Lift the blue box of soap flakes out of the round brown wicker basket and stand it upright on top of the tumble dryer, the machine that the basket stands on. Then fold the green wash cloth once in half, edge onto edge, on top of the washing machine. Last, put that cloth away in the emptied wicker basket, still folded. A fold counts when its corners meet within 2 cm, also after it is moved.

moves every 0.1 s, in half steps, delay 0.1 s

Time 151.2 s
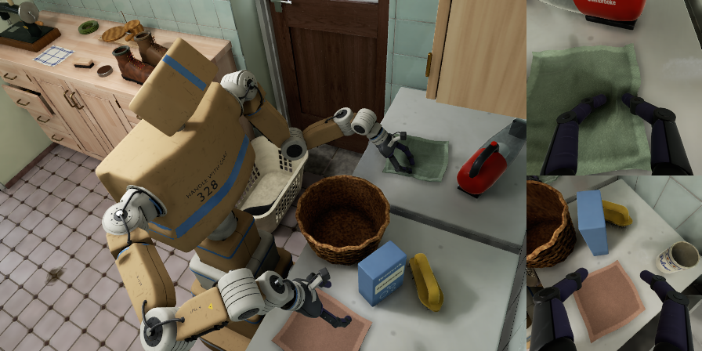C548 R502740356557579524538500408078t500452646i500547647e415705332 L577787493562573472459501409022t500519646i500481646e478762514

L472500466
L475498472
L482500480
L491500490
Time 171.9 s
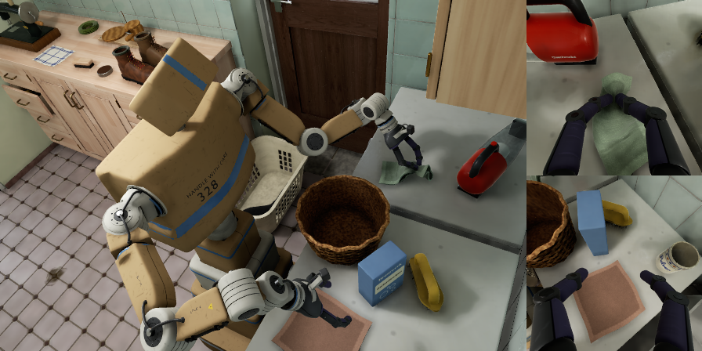C548 R502740356557579524538500408078t500452646i500547647e415705331 L578770480549572451430499429002t500509646i500491647e495744495

hold
L500492506499498498500
L511482518499494496500e508502523
L526462532496486495500e520498542
L539446541495480495500e529492560
L537438537494480493500e529490573
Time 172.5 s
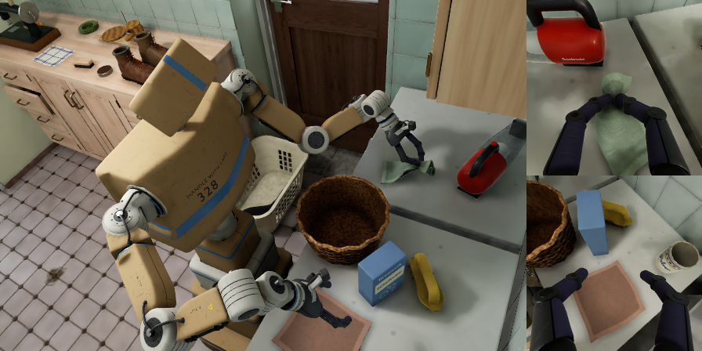C548 R502741356557579524538500408078t500452646i500547647e415705331 L581766483553570453434500425002t500509646i500491647e497744499

L527442523493486491500e523494583
L512454507493494490500e512498588
L496470493491500490500e502506587
L482488480492506492500e490514582
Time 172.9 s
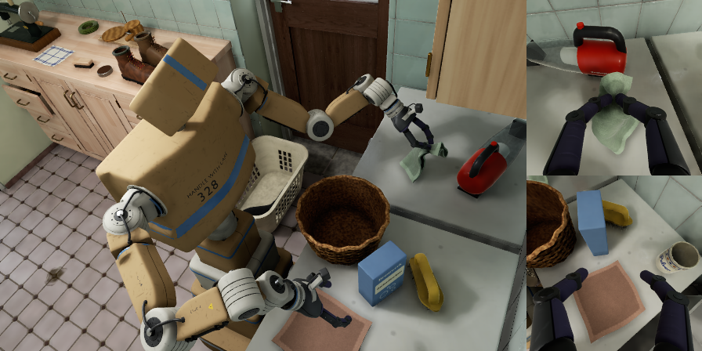C548 R502740356557579524538500408078t500452646i500547647e415705331 L589756488562566457442501418002t500509646i500491647e502742515

L470506473493510491500e478520577
L465518472494510493500e470520564
L467518480495510495500e474518547
L480510489e486510525
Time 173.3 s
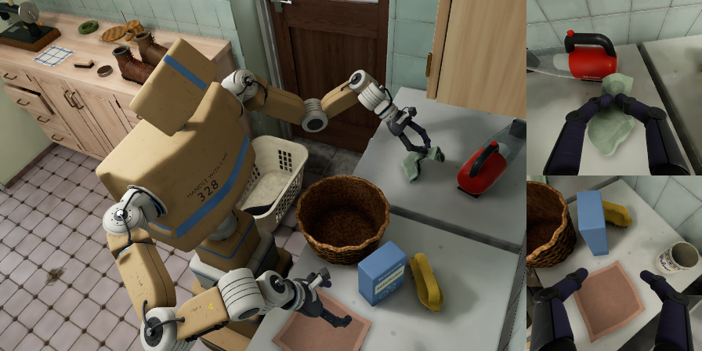C548 R502740356557579524538500408078t500452646i500547647e415705331 L584757484563561451439501421002t500509646i500491647e498745530

hold
L496496499498502499500
hold
hold
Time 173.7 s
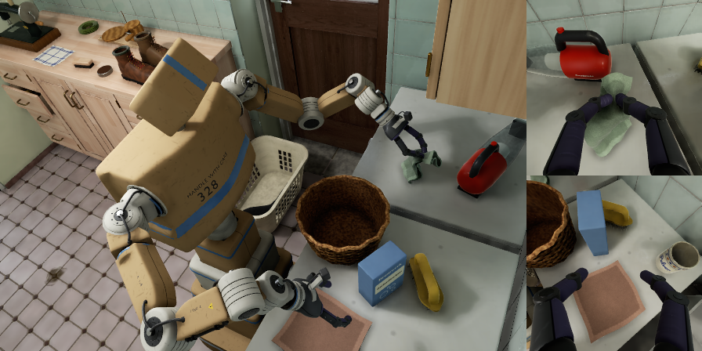C548 R502741356557579524538500408078t500452646i500547647e415705331 L582758482562559449436500423002t500509646i500491647e496747534

hold
L498496499
L494492500500504500500
L487486504499512498500e508484523
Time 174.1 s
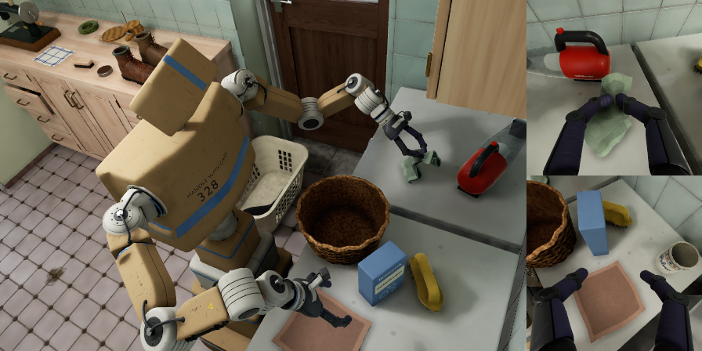C548 R502740356557579524538500408078t500452646i500547647e415705332 L581758482562559448436500423002t500509646i500491647e496747534

L479478508498520499500e509474541
L474474510498526499500e513466546
L468470511498532499500e513462546
L463468510497536497500e512458544
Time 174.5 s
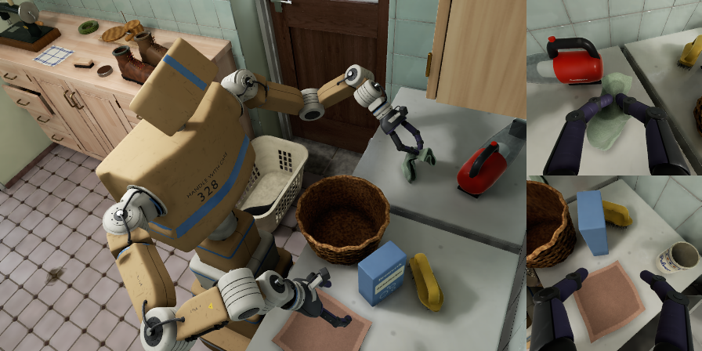C548 R502740356557579524538500408078t500452646i500547647e415705331 L577754483554558439425500434002t500509646i500491647e498743541

L459466509497538497500e510456543
L450468508498540499500e509452545
L444474507498540501500e506452544
L440474507498540501500e505452540
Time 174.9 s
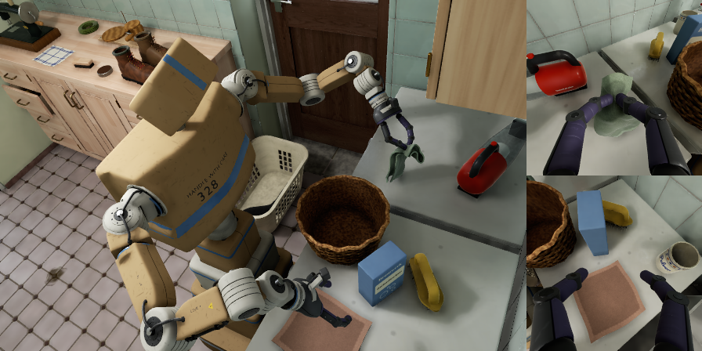C548 R502740356557579524538500408078t500452646i500547647e415705331 L568748485537556426410500456001t500509646i500491646e499734551

L439476505498540501500e502452537
L438476503498540501500e504454528
L434478502498538499500e503458526
L429480499498536499500e497464526
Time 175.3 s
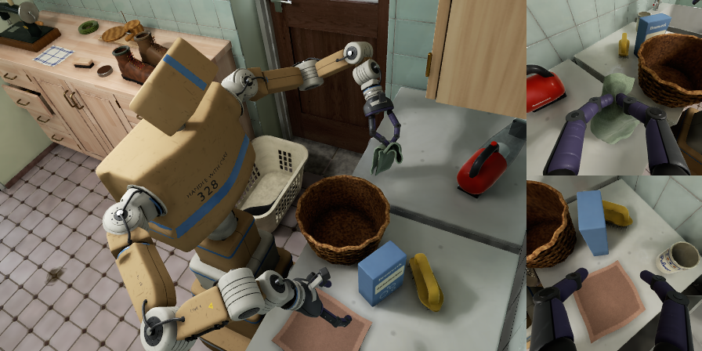C548 R502740357557579524538500408078t500452646i500547647e415705332 L555744485515555418402500482001t500510646i500492646e499725560

L422484497500534500500e491466527
L419486494500528500500e486470531
L418492490500524500500i500531482e480474533
L417494486500522500500e478476531
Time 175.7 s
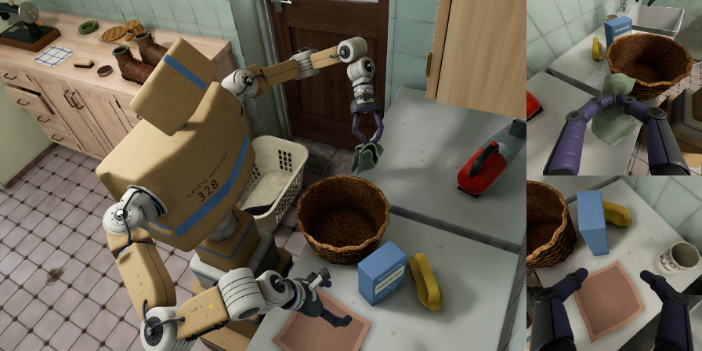C548 R502740357557579524538500408078t500452646i500547647e415705332 L540742485498555416400500503001t500510646i500492646e496718567

L423496476500520500500e487480520
L438500457500514500500
L454504438502510499500
L471508425504506499500e536528452
